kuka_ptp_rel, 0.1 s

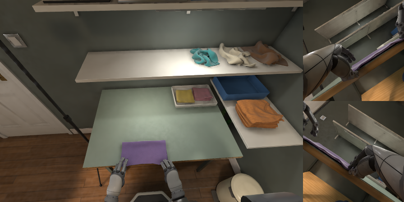R joints -2 28 -77 71 -107 -72 141, 338 -88 814, 80 17 -58, 56 13 82, 0, tips 17 40 135, 26 54 136, 8 55 137, -11 51 132. L joints -15 28 -51 75 -130 -57 153, 337 134 814, 80 -17 -58, -57 11 -82, 41, tips 16 -32 134, 25 -88 135, 6 -90 135, -11 -52 132. Torso joints 928. Base. Camera 128 -4 1623, 65 -4 -76, -6 -100 0

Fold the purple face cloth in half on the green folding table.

L: GRIP(39.2)
L: SET_thumb({thumb_x 0.2, thumb_y -1.1, thumb_z 0.0})
